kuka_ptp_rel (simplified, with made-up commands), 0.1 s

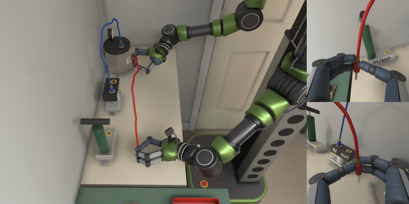R joints 7 -9 84 75 -69 -22, 552 -106 998, 90 43 -11, 44 -82 37, 7, tips 0 -12 126, 12 11 130, -12 13 130. L joints 36 -12 83 78 -70 -32, 518 313 980, 100 0 -6, -3 -91 -41, 6, tips 0 10 125, 12 -12 130, -12 -14 130. Torso joints 804. Base. Camera 455 701 1662, 1 -66 -75, -100 -1 0

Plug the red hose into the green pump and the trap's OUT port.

R: PTP_REL {A1 -2.78, A2 -0.11, A3 0.21, A4 3.73, A5 3.94, A6 0.76}
R: GRIP(0.0)
L: PTP_REL {A1 -5.10, A2 0.13, A3 -0.93, A4 5.83, A5 5.54, A6 -0.20}
L: GRIP(0.0)
